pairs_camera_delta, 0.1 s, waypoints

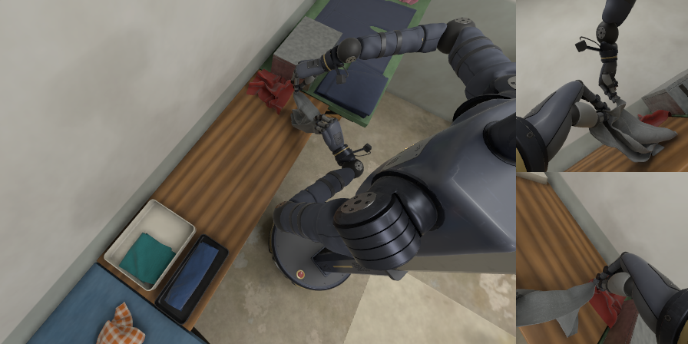R 155 -321 901, -18 36 92, -98 -14 -13, 0, tips 14 47 125, 24 50 126, 4 44 124, -10 43 56, -22 42 51. L 228 -197 877, -52 -55 66, 18 68 71, 0, tips 14 -39 125, 22 -49 125, 8 -50 126, -11 -43 56, -22 -42 51. Base. Camera 876, 7 -38 -92

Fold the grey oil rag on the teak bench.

R: position x=-2 y=+0 z=-15 rotation rx=+0.1 ry=-6.7 rz=-2.7 thumb thumb_x=+4 thumb_y=+22 thumb_z=-10 index index_x=-4 index_y=-13 index_z=-5 middle middle_x=+1 middle_y=-7 middle_z=-4 ring ring_x=+0 ring_y=+0 ring_z=+0 little little_x=+0 little_y=+0 little_z=+0 | L: position x=+1 y=+1 z=-18 rotation rx=-2.1 ry=+1.5 rz=+0.0 thumb thumb_x=+3 thumb_y=-26 thumb_z=-11 index index_x=-3 index_y=+12 index_z=-5 middle middle_x=-4 middle_y=+13 middle_z=-7 ring ring_x=+0 ring_y=+0 ring_z=+0 little little_x=+0 little_y=+0 little_z=+0 | base forward=+0 left=+0 turn_left=+0.0
